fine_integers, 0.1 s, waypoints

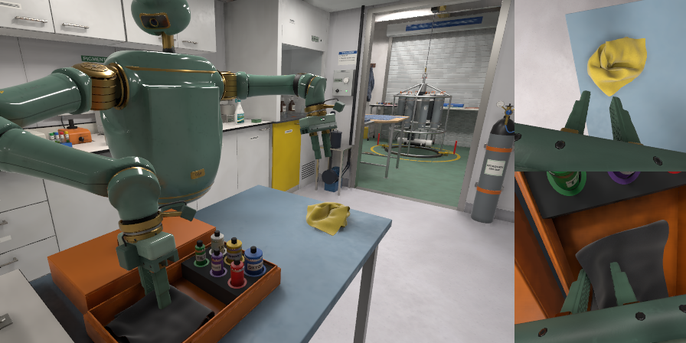R 452 -366 29, 16 0 -99, 99 -2 16, 29. L 483 228 183, 26 -6 -96, -39 -92 -5, 29. Base. Camera 853 -594 391, -58 76 -29, 79 61 0
45192,-36609,2940,21534,21149,1723,2941,48252,22839,18340,30447,-6385,4287,2883,0,0,0

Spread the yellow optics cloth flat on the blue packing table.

45359,-36558,2904,21484,21201,1792,2940,49266,21389,17071,29210,-11044,3311,2042,21,17,-1
